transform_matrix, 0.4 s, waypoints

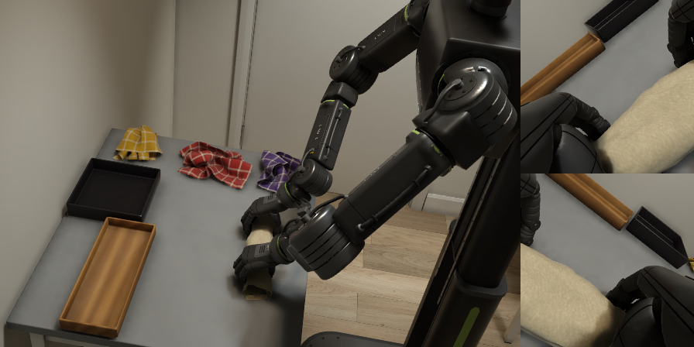R 385 -29 15, 2 12 -99, 100 1 2, 44, tips 12 7 104, 17 64 106, 3 64 105, -11 65 102, -23 60 92. L 381 95 15, 3 -12 -99, -100 -1 -2, 43, tips 14 -3 104, 18 -59 106, 3 -59 105, -11 -57 103, -24 -54 92. Base. Camera 336 1093 1111, 5 -78 -63, -98 -15 11
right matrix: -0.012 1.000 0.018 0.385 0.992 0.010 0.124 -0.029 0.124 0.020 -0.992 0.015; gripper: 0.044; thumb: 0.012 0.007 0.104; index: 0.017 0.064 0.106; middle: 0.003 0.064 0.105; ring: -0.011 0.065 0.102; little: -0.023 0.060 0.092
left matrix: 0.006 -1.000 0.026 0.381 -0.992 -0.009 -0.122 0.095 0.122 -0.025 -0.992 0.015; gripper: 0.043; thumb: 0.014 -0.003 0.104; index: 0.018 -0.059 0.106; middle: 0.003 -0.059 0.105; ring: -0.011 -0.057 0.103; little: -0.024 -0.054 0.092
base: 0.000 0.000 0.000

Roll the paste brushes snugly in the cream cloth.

right matrix: -0.010 1.000 0.017 0.385 0.992 0.008 0.125 -0.029 0.125 0.018 -0.992 0.015; gripper: 0.029; thumb: 0.014 0.026 0.102; index: 0.017 0.055 0.104; middle: 0.003 0.059 0.104; ring: -0.011 0.062 0.101
left matrix: 0.007 -1.000 0.023 0.381 -0.992 -0.010 -0.122 0.094 0.122 -0.022 -0.992 0.015; gripper: 0.029; thumb: 0.014 -0.022 0.103; index: 0.017 -0.049 0.103; middle: 0.003 -0.055 0.104; ring: -0.011 -0.053 0.102; little: -0.023 -0.054 0.092
